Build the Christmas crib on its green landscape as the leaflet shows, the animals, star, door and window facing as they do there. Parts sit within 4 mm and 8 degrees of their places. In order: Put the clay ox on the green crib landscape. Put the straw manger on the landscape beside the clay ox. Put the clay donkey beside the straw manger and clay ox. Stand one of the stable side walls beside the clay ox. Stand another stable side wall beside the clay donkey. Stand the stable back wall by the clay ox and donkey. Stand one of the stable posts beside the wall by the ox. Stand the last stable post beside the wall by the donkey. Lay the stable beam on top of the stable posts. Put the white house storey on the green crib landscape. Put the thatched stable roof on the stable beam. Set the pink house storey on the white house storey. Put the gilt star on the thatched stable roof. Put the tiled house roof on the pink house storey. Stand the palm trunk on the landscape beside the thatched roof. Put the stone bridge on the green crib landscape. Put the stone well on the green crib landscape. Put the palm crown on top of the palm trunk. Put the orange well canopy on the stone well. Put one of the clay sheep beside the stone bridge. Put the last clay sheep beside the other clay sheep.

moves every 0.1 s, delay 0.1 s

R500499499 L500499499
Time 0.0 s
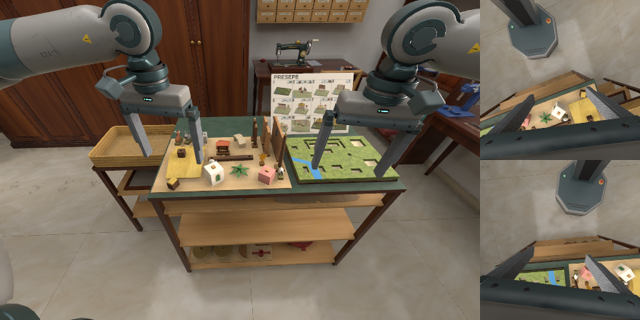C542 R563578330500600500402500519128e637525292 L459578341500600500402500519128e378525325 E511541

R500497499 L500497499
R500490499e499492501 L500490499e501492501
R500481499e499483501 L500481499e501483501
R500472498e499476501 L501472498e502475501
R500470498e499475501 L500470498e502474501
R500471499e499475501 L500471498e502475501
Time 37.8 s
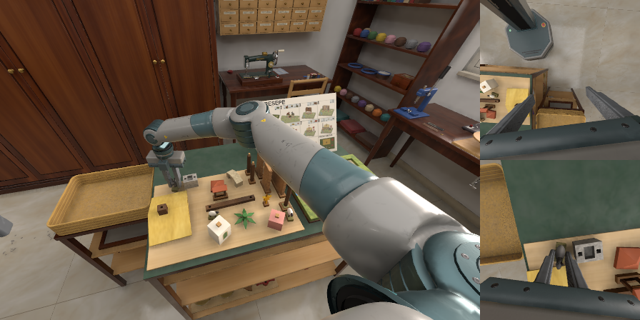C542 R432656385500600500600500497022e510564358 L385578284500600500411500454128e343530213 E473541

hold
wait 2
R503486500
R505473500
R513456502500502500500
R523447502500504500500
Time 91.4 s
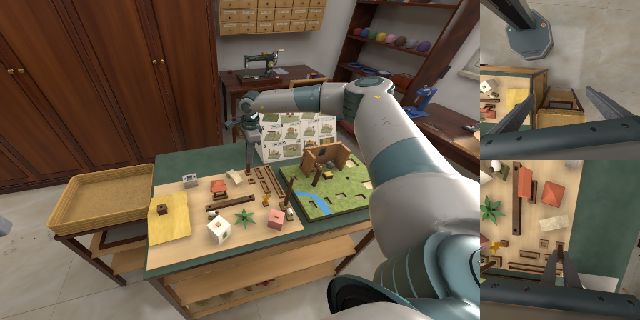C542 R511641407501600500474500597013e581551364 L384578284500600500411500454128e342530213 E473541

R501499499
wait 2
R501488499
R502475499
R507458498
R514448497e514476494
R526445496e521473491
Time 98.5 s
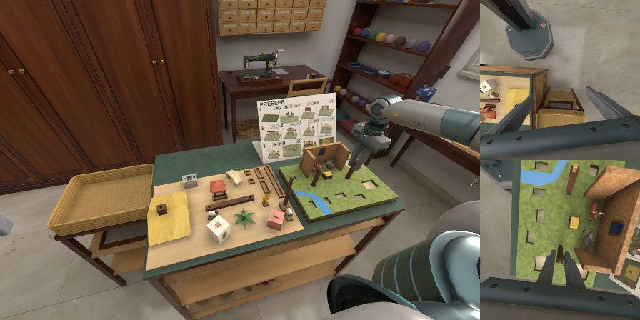C542 R620636395500600500474500597021e645555315 L384578284500600500411500454128e341531213 E473541

R475458492
R459464489
R446475486500500500513
R438487485
R436494483499499500500
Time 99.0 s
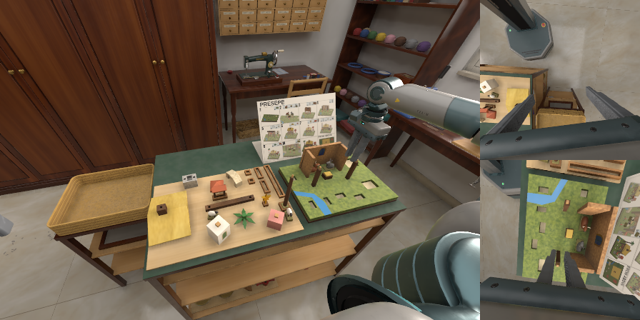C542 R605622392501600501474500597034e644554317 L384578284500600500411500454128e341531214 E473541

R435498483
R434499483
R434499483e479492528 Le500500501
R434499483
R435498483
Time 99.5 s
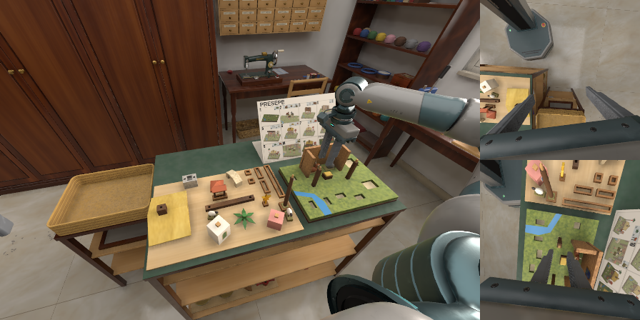C542 R577622385501600500474501596034e636552328 L384578284500600500411500454128e342531214 E473541

R435499483
R435500483500499501500
R434502483e462493536
R435504483e458491536
R435507484
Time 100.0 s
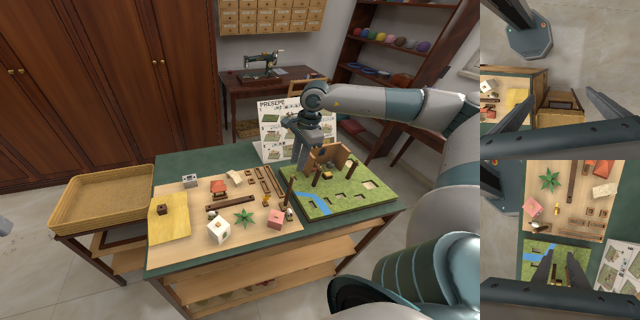C542 R548622378501600500473500596034e622548342 L384578284500600500411500454128e342531213 E473541

R436510484
R436513484
R438518483
R439522484
R442527485500499501500e445509526
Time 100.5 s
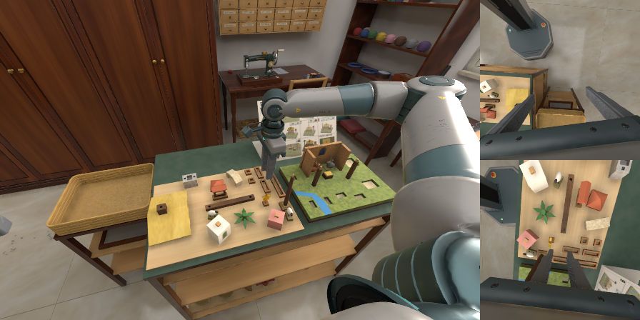C542 R520628372501600500473501596034e600548357 L384577284500600500411500454128e342530213 E473541

R445533486
R452539488
R460544489
R473542492
R485535495
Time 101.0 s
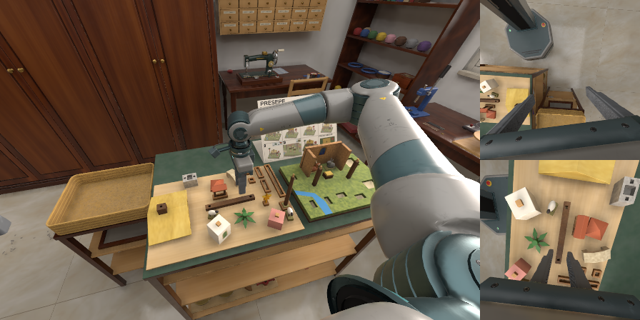C542 R499643366501600499472501596034e579556364 L384577284500600500411500454128e342530213 E473541

R494522498501500501500
hold
hold
R501500499
hold
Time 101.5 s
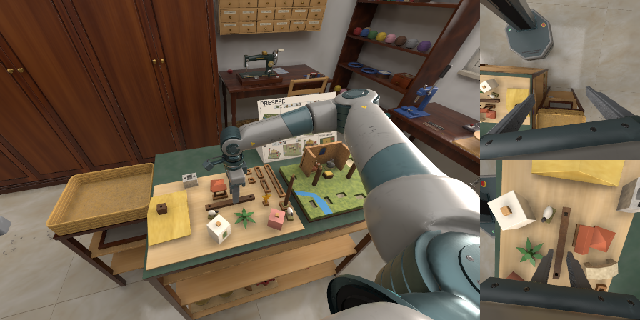C542 R496651366501600500472500596034e577559365 L384577284500600500411500454128e342530213 E473541

hold
hold
R502499500
hold
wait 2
R501508499
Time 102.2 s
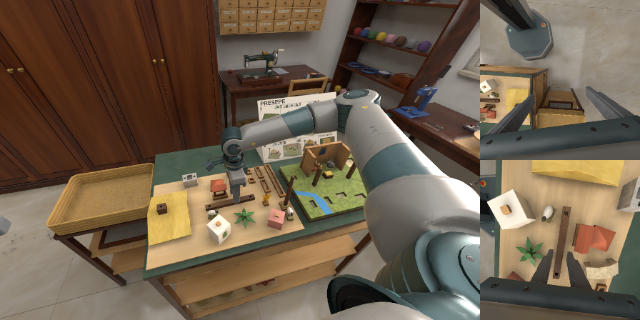C542 R496651366500600500472500596034e578559365 L384577284500600500411500454128e342530213 E473541

R501516499
R501521499
R501519500
R501512500
hold
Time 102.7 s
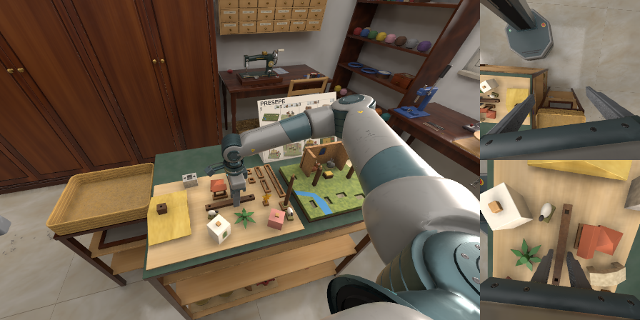C542 R496659366501600500472500596034e577563365 L384577284500600500411500454128e342530213 E473541

hold
hold
R501499499500500500475
hold
hold
hold
